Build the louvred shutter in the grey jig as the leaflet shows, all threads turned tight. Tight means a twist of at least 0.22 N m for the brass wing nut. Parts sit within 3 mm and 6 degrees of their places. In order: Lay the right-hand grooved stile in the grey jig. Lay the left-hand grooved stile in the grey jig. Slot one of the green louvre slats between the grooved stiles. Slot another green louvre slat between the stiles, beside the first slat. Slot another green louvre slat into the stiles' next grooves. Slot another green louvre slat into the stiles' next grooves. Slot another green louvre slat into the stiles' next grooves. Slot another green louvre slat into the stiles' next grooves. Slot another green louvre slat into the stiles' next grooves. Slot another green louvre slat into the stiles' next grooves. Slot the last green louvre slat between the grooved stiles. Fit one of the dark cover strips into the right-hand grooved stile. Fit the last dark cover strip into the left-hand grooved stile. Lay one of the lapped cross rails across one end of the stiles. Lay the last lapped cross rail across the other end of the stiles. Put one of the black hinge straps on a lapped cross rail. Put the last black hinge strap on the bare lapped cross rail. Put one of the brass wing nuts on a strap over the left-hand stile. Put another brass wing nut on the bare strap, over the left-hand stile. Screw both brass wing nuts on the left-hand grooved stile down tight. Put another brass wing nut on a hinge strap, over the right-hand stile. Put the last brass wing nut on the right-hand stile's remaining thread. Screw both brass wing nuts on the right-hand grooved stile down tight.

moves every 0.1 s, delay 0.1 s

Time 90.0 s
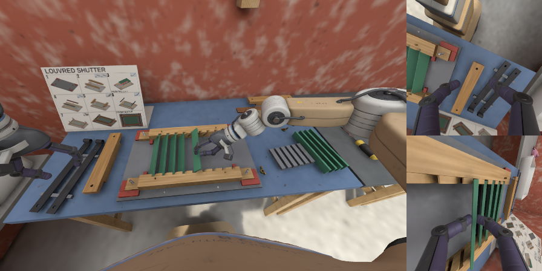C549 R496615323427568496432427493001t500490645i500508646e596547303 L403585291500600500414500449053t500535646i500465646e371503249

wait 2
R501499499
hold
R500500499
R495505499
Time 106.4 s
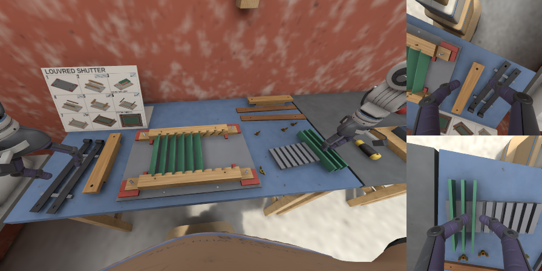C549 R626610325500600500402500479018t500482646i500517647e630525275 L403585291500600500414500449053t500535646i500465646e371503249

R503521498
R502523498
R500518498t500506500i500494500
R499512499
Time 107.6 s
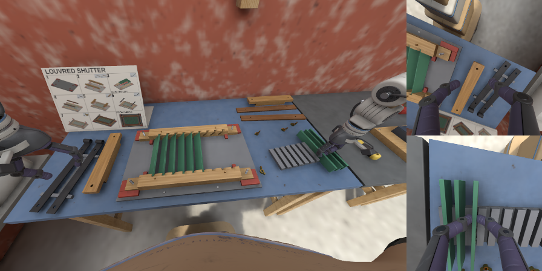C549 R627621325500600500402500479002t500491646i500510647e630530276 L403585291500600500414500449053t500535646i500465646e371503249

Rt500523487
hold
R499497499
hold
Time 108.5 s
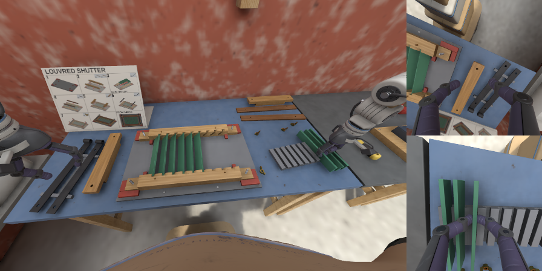C549 R627621325500600499402500479001t500492645i500510647e630529276 L403585291500600500414500449053t500535646i500465646e371503249

R497460499
R491460499500500501500
R476474499499501504500
R460487498498502508500e494491506
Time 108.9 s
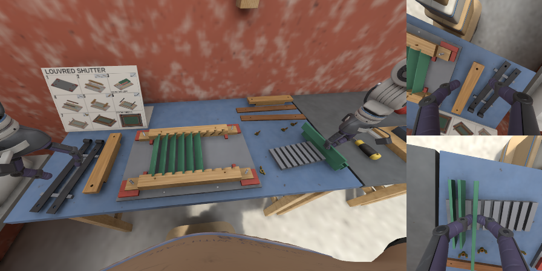C549 R625606325499600500402499479001t500492645i500510647e630525274 L403585291500600500414500449053t500535646i500465646e371503249

R450496498497502511500e493496509
R447498498498502512500e494501509
R446500498498502511500e494504510
R445500498498502512500e494504510
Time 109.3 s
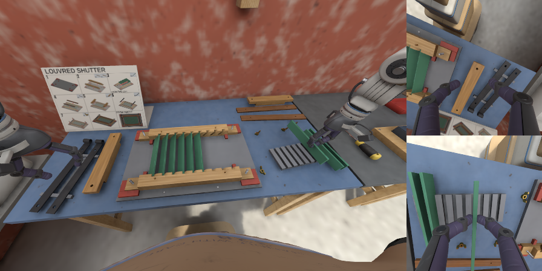C549 R602604325483599497403483483001t500492645i500510647e628523277 L403585291500600500414500449053t500535646i500465646e371503249

R445501498498502512500e494505510
R446500498498502512500e492504511
R446500498499502512500e493505510
R445500498499502512500
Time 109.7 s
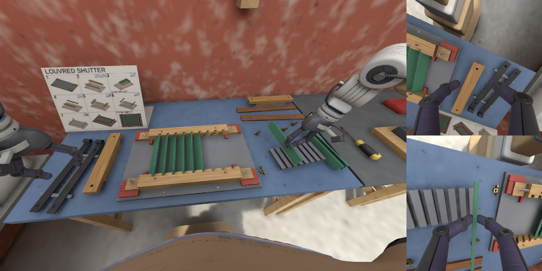C549 R579605325468595495406468486001t500492645i500510647e626525281 L403585291500600500414500449053t500535646i500465646e371503249

R446500498499502512500
R445501498499502512500
R445501498499502513500
R445501498499502513500
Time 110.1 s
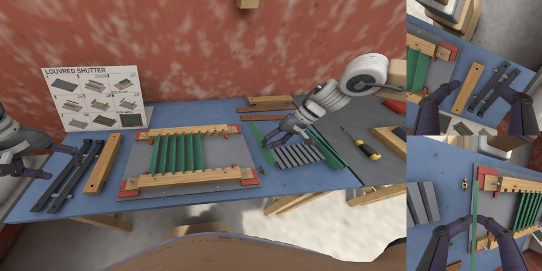C549 R560606325456589495411455488001t500492645i500510647e623528284 L403585291500600500414500449053t500535646i500465646e371503249

R445500498499502512500e486509515
R445500498499502512500
R446500498500502512500
R445501498500502512500
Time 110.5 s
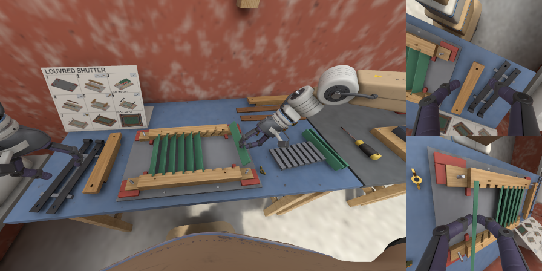C549 R534606324440580495420440492001t500492645i500510647e616533292 L403585291500600500414500449053t500535646i500465646e371503249

R447502499500502512500
R453504499500502511500
R472509499500502507500
R489512499
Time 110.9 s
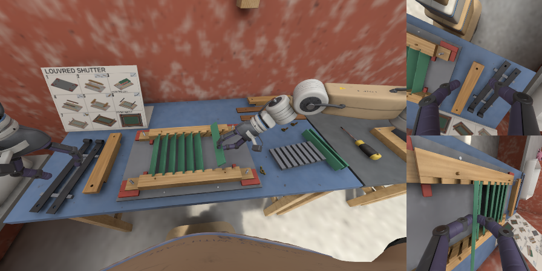C549 R517607324431572495428431493001t500492645i500510647e611539296 L403585291500600500414500449053t500535646i500465646e371503249

R499510499
R501505499
hold
hold
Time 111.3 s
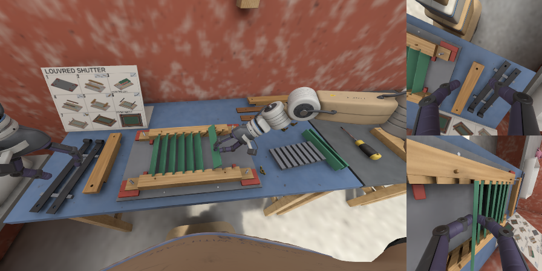C549 R515611324430571496429430494001t500492645i500510647e609542297 L403585291500600500414500449053t500535646i500465646e371503249

R500499499
hold
hold
hold
R501499499
hold
hold
Rt500522488i500464476
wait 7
R501501498
R501504498500499500500
R501506498
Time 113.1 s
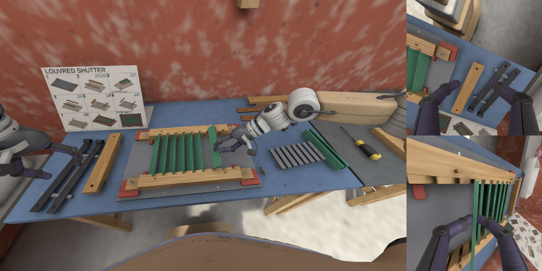C549 R516611324430571496429430494001t500492645i500509647e609543297 L403585291500600500414500449053t500535646i500465646e371503249

R500505498
R498505498
R497504498
R497503498
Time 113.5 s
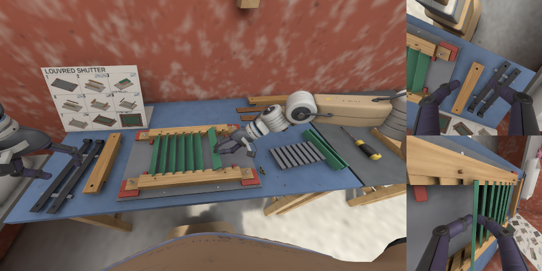C549 R515614324430571495429430493001t500492645i500509647e608544297 L403585291500600500414500449053t500535646i500465646e371503249

hold
R500500499
hold
hold
hold
